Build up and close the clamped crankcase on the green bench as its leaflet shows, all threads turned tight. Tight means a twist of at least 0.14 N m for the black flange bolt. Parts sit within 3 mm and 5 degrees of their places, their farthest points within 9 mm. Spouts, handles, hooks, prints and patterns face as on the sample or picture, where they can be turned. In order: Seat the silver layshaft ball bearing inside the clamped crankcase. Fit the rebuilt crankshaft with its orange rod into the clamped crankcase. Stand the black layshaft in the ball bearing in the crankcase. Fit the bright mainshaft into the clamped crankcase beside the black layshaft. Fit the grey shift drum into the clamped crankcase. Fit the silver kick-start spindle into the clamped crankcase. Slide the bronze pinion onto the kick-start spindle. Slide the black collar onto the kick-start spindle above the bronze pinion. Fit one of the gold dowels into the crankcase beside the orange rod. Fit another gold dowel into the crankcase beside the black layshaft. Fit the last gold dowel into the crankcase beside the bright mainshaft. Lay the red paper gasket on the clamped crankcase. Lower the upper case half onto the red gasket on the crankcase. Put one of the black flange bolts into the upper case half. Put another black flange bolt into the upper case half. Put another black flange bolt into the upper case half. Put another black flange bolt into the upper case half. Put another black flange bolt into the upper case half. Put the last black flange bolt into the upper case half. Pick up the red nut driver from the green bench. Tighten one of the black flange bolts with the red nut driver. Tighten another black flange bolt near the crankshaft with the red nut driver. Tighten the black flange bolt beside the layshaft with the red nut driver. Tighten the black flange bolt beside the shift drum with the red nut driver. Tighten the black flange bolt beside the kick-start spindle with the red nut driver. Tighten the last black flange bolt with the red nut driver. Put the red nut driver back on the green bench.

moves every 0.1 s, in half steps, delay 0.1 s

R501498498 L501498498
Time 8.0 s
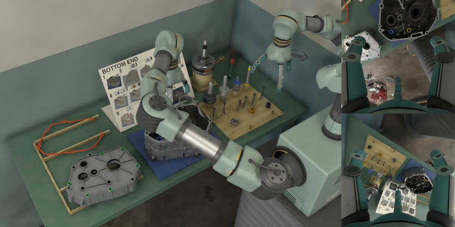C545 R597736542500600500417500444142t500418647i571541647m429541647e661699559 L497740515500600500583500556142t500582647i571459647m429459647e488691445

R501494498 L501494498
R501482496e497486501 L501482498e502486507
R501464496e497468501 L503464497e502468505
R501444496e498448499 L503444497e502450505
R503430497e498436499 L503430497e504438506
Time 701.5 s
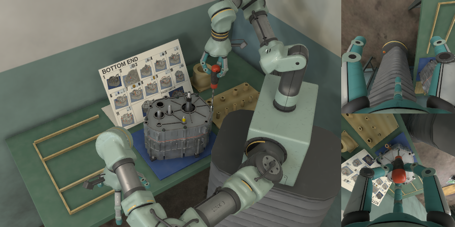C545 R540726538500600500451500413028t500479647i520511647m481511646e575682597 L463745413500600500414500552142t500582646i571459647m429459647e498703354

R504464506500504500500
R508458518500508500500t500502499i497498499m502498499
R514460543500520500500t500502499i497498499m502499499
R521468571500530500500t500503499i496498499
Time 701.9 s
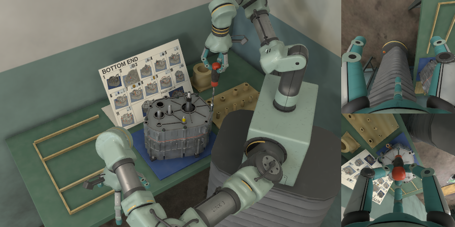C545 R541720540500600500448500415022t500481646i517510645m484509645e578680597 L463746413500600500414500552142t500582646i571459647m429459647e498703354

R525482594500540500500t500502499i497498499
R525498607500544500500t500503499i496497498m502498499
R524512611500546500500i495497498m503498499
R522522610500546500500t500504498i494496497m504497498
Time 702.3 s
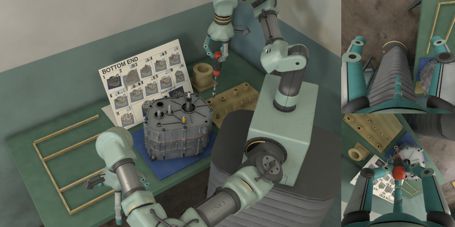C545 R544719553500600500433500426022t500481646i517510646m484509645e588683600 L463745413500600500414500552142t500582646i571459647m429459647e498703354

R521530607500546500500t500505498m505497498
R522534604500546500500
R519538599502544501500m505498498
R520540592503542499500
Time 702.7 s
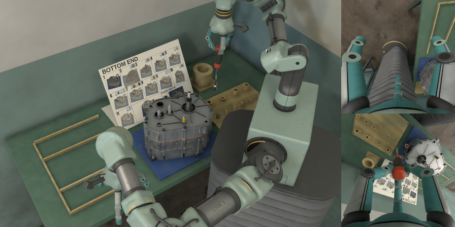C545 R546723570500600499417499445021t500482646i516510646m484509645e600691604 L463745413500600500414500552142t500582646i571459647m429459647e498703354

R516532574503534499500i494495497
R511524551502524501500
R507512528502514501500
R503504514
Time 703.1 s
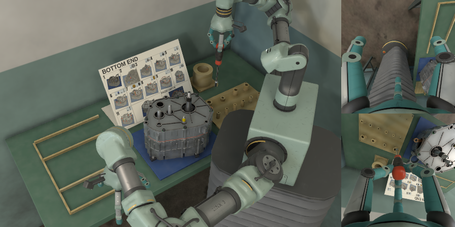C545 R548729581500600500408500460021t500482646i517510646m485509645e607698606 L463745413500600500414500552142t500582646i571459647m429459647e498703354

R502500505
hold
hold
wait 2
R502500511497506501500
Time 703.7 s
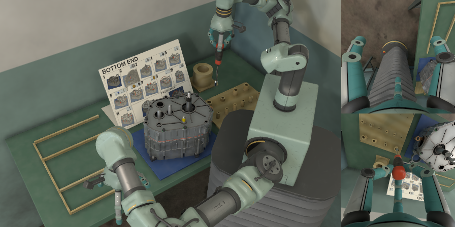C545 R548729583500600500407500462021t500482646i517510646m485509645e608699606 L463745413500600500414500552142t500582646i571459647m429459647e498703354

R502502529496512501500
R503508561491522501500
R504514589487532502500
R508522613482540502500
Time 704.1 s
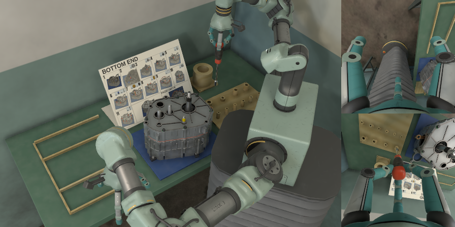C545 R548730586500600498406499467021t500482646i517510646m485509645e610701607 L463745413500600500414500552142t500582646i571459647m429459647e498703354

R512528626480546501500
R518534632481550499500
R524536632480550497500e515522501
R534540629481550495500e511514500
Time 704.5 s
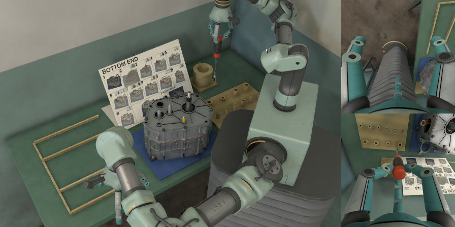C545 R549735607497599487400496493021t500482646i517510646m485509645e615707607 L463745413500600500414500552142t500582646i571459647m429459647e498703354

R544544625481550495500
R556548616481550493500
R565552609481550493500i493496496
R575558598482548491500
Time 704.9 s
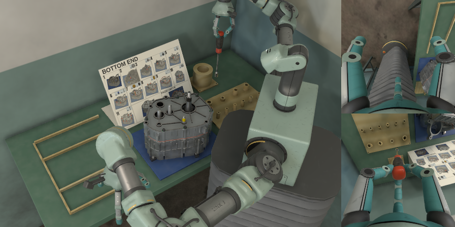C545 R556742626495597476402500520021t500482646i517510646m485509645e616710607 L463745413500600500414500552142t500582646i571459647m429459647e498703354

R580560591482546491500
R584564579483542489500
R582566572483540489500
R581570559485538488500
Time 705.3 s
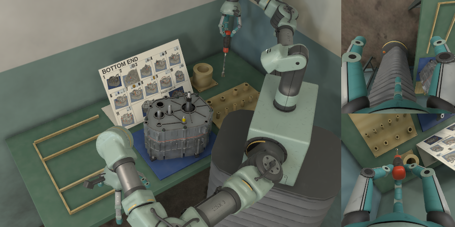C545 R566751639493595468409507541021t500482646i516510646m485509645e617712608 L463745413500600500414500552142t500582646i571459647m429459647e498703354

R578572550487534489500
R574576537491530490500
R569576527493526491500
R551564517495520492500
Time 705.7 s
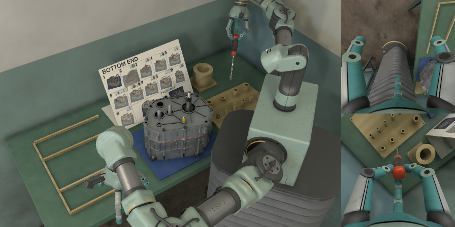C545 R578763648492592462419516556021t500482646i516510646m485509645e615715608 L463745413500600500414500552142t500582646i571459647m429459647e498703354

R531548507
R515530501
R505514498500502500500
R503504497
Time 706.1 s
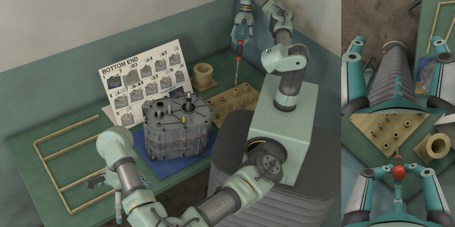C545 R584772651492591460425521563021t500482646i516510646m485509645e615717608 L463745413500600500414500552142t500582646i571459647m429459647e498703354

hold
R503498497
hold
hold
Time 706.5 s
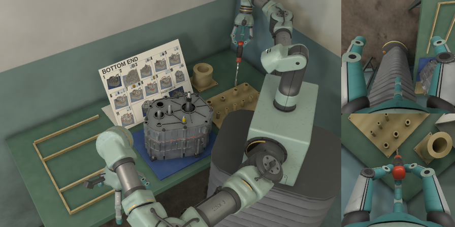C545 R584773651491591460425520563021t500482646i516510645m485509645e615718608 L463745413500600500414500552142t500582646i571459647m429459647e498703354

hold
hold
B500499501
B499498502
R501496496t500504499i493494497m504499499 B498497503
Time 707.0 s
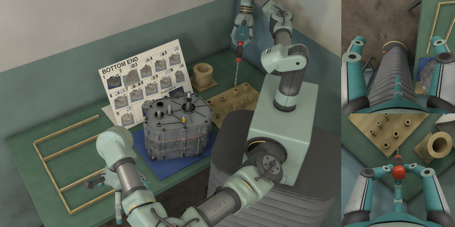C545 R584774651492591460425520563021t500482646i516510645m485509645e615718608 L463745413500600500414500552142t500582646i571459647m429459647e498703354

B497496505
B496494506
B496493507
B495492508
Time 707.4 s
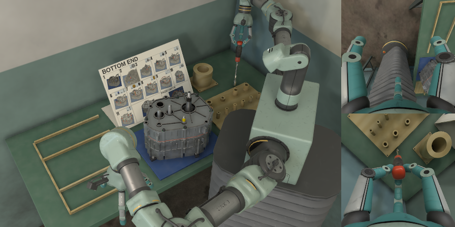C545 R583774652492591460424520562021t500482646i517509646m485509645e615718610 L466745412500600500414500550142t500582646i571459647m429459647e501703354

B495492509
B495491510
B495491510
B494491510
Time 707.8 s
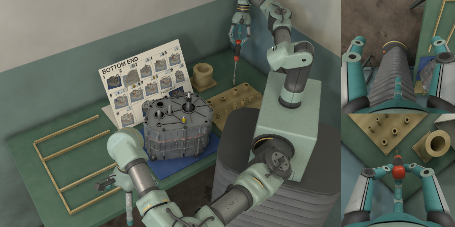C545 R581774654493591460422520560021t500482646i517509646m485509645e614718613 L470745412500600500412500548142t500582646i571459647m429459647e507703354

B494491509
B495491509
B495492508
B496493507
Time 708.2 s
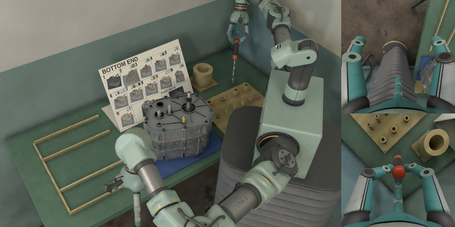C545 R580774657494591460421520557021t500482646i517509646m485509645e614718616 L475745411500600500411500546142t500582646i571459647m429459647e514703355

B496494506
B497495506
Ri492495496m503498499 B501502498
B505507493
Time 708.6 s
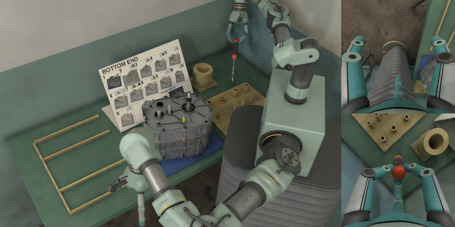C545 R579774658495591460420520557021t500482646i517509646m485509645e613718618 L477745411500600500411500545142t500582646i571459647m429459647e517703355

B506509491
hold
hold
hold
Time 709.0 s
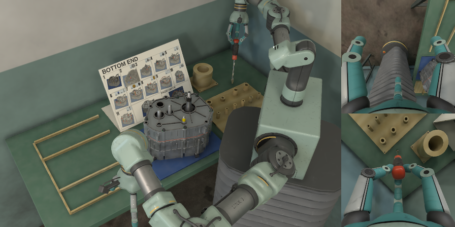C545 R579773656494592460421520558021t500482646i516510646m485509645e614718616 L473746411501600500411500546142t500582646i571459647m429459647e512703355

hold
hold
hold
hold
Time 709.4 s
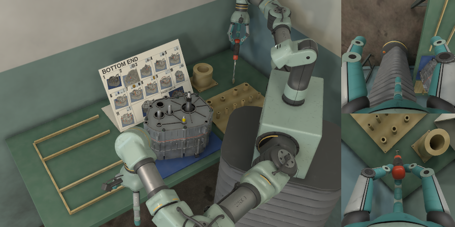C545 R581774657494591460421520558021t500482646i516510646m485509645e614718616 L474745412500600500411500546142t500582646i571459647m429459647e513703355

L499500496
hold
hold
hold
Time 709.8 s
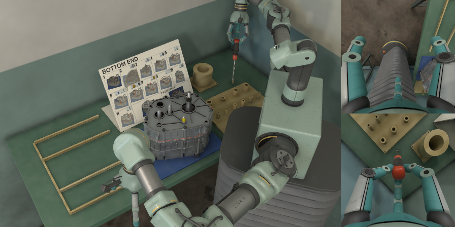C545 R580774656494591460421520558021t500482646i516510646m485509645e614718616 L474745411500600500411500546142t500582646i571459647m429459647e513703355

hold
hold
hold
hold
hold
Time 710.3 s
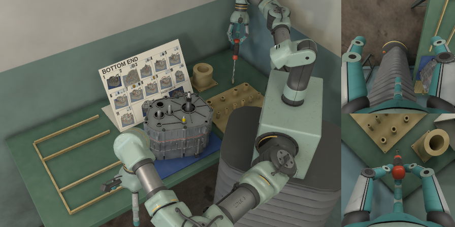C545 R580774656494591460421520558021t500482646i516510646m485509645e614718616 L474745411500600500411500546142t500582646i571459647m429459647e513703355

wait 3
R501504498500494500500
R501512503502488501500
R502520518509488499500t500503498i494495496m502500499
R505524534516492497500
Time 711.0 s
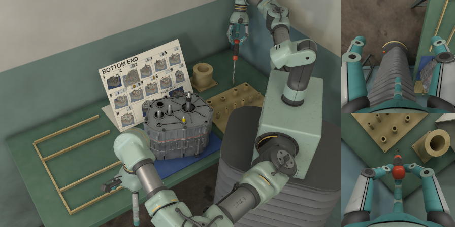C545 R580775657495592460419520555021t500482646i516510646m485509645e613718616 L474745411500600500411500546142t500582646i571459647m429459647e513703355

R506528547522496497500t500503499i495496497
R509532552527498497500
R508532554529498498500t500503499i496496498
R507534551531500496500
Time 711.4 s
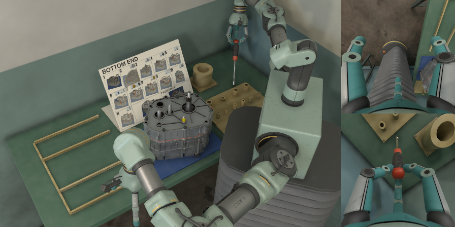C545 R581780664497595470418515555023t500481646i516510645m483510646e609719616 L474745411500600500411500546142t500582646i571459647m429459647e513703355

R508536550530500498500t500502499m504497498
R506538549530500498500
R504540546530500498500
R505542544530500498500t500501500i496499499m503499499
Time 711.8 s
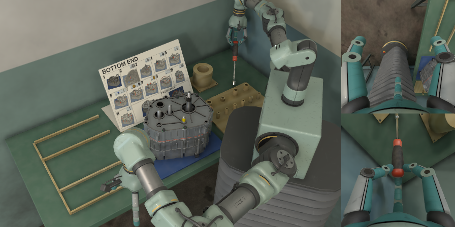C545 R582786673499599485418508557023t500481646i517509646m483510646e609720616 L474745411500600500411500546142t500582646i571459647m429459647e513703355

R506544543530500498500
R505546540529500498500t500502499i495499498m504499498
R505548538529500498500t500504499i495497498m504498498
R504550536526500499500
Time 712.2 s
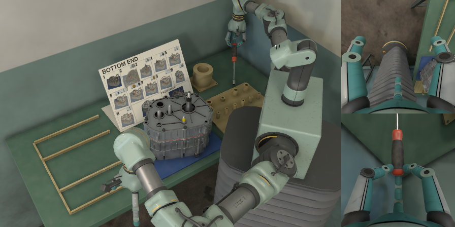C545 R582794680500600501418500557021t500481646i516510645m485509645e611722616 L474745411500600500411500546142t500582646i571459647m429459647e513703355

R504550531526500499500m501499500
R503548527524500498500m501499500
R503546522522500497500t500504499m501499500
R503542520520500499500i496496498
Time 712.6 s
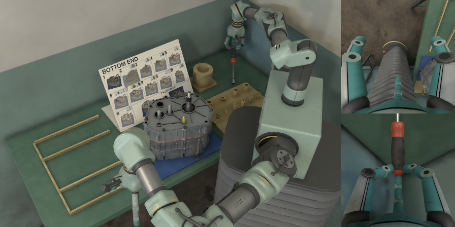C545 R583803686502599515418493557019t500482646i515510645m487508644e612726616 L474745411500600500411500546142t500582646i571459647m429459647e513703355

R503538516517500500500t500503499i498497499m499500500
R502532511515500501500
R503528510513500500500
R504526508511500500500i497496499
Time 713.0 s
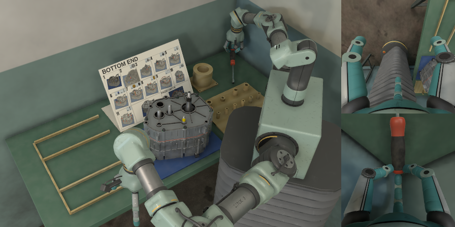C545 R583810689502597524418488556019t500482647i515510646m486508644e611727616 L474745411500600500411500546142t500582646i571459647m429459647e513703355

R504526508509500499500
R502526507509500499500
R502526505509500499500
R501526504
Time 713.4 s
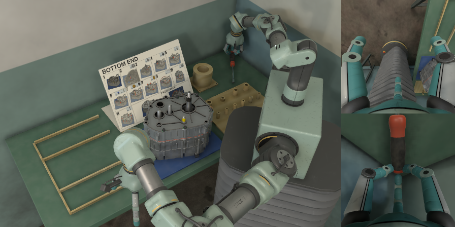C545 R583814691503596528418486555019t500482647i515510646m486508644e610729616 L474745411500600500411500546142t500582646i571459647m429459647e513703355

R501524503506500500500
R501520503
R502514501
hold
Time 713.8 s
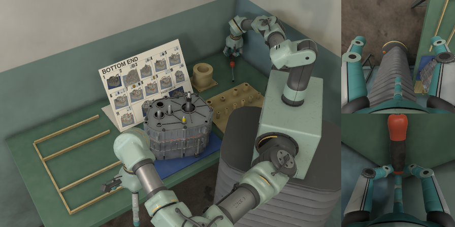C545 R583817692503595531418485555019t500482646i515510646m486508644e609731616 L474745411500600500411500546142t500582646i571459647m429459647e513703355

hold
Ri499494498m501500500
Ri498494498m502499500
Rt500503499
R503498499
hold
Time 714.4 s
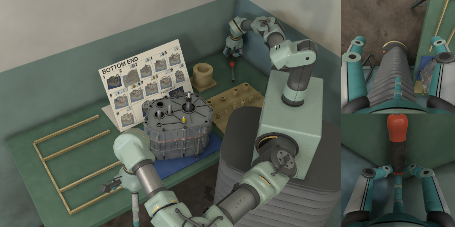C545 R583818692503595531418484555017t500482646i515510645m487507645e608731616 L474745411500600500411500546142t500582646i571459647m429459647e513703355

hold
hold
R501498498
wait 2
R503498499
Ri498495499
Rt500501500i499497500
Rt500499500i500500499
Rt500498500i501501500m498501500
Rt500497500i503501500m497502500
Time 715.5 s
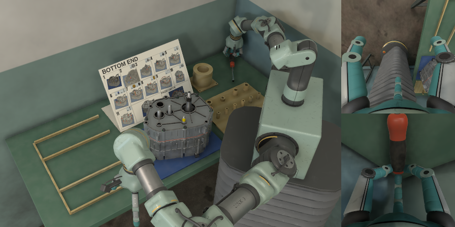C545 R583818692503595531418484555019t500481647i515510645m488507644e608731616 L474745411500600500411500546142t500582646i571459647m429459647e513703355

Rt500496500i504502500m496502500
Rt500493500i507503500m492504501
Rt500494500i506503501m492505502
Rm493504502
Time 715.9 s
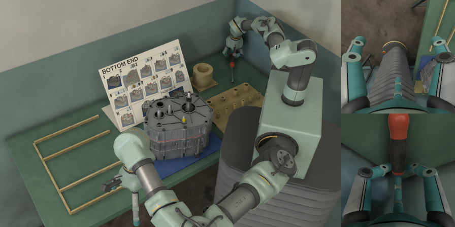C545 R583818692503595531418484555031t500475647i520513645m482510645e608731616 L474745412500600500411500546142t500582646i571459647m429459647e513703355

Rt500498500
hold
Ri501500500
hold
R501492496
R500484494
R501468492
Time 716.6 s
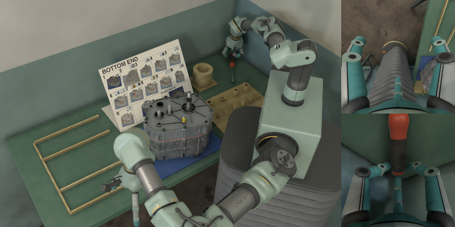C545 R583818692503595531418484555039t500472647i524514646m477513647e609731616 L474745411500600500411500546142t500582646i571459647m429459647e513703355

R500452489m499501500
R496438482496500501500
R485428471487500502500
R476420460478500503500
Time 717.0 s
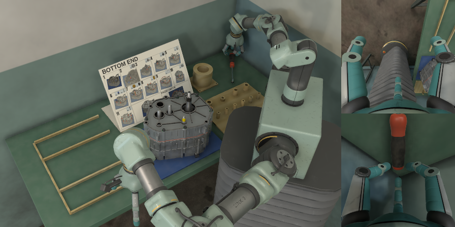C545 R583811690503595530418485555040t500472647i524514646m476514647e614727616 L474745411500600500411500546142t500582646i571459647m429459647e513703355

R466416447470500502500
R462416441465500502500
R458420440463500503500
R464430447467500503500
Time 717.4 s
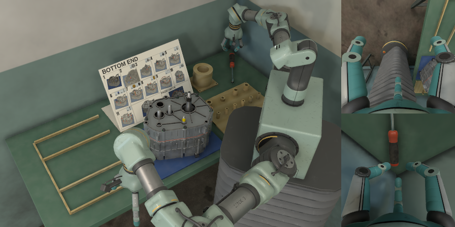C545 R578799683501599515418493557040t500472647i524514646m476514647e614724616 L474745411500600500411500546142t500582646i571459647m429459647e513703355

R473448458475500504500
R484464473485500501500
R491480484491500501500
R497488490
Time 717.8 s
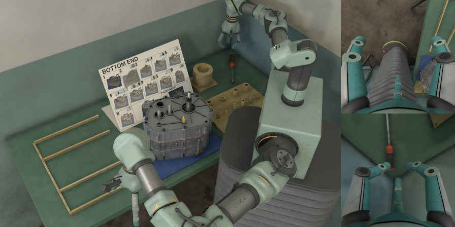C545 R574792677500600502418499557040t500472647i524514646m476514647e611722616 L474745411500600500411500546142t500582646i571459647m429459647e513703355

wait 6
R501496496
hold
hold
R501494496
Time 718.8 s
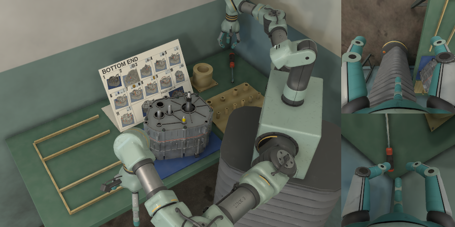C545 R573791675500600500418500557040t500472647i524514646m476514647e611722616 L474745411500600500411500546142t500582646i571459647m429459647e513703355

hold
hold
hold
hold
hold
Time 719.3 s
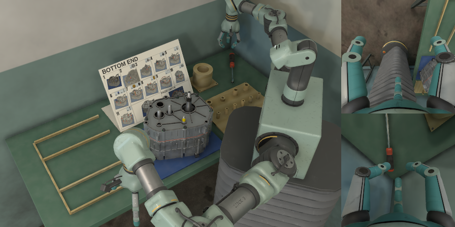C545 R573791675500600500418500557040t500472647i524514646m476514647e611722616 L474745411500600500411500546142t500582646i571459647m429459647e513703355

hold
hold
hold
hold
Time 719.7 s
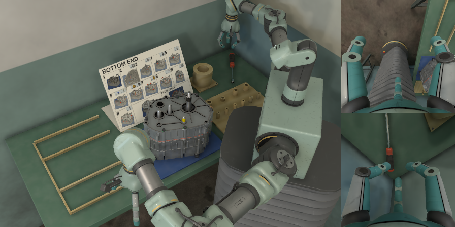C545 R573791675500600500418500557040t500472647i524514646m476514647e611722616 L474745411500600500411500546142t500582646i571459647m429459647e513703355

done
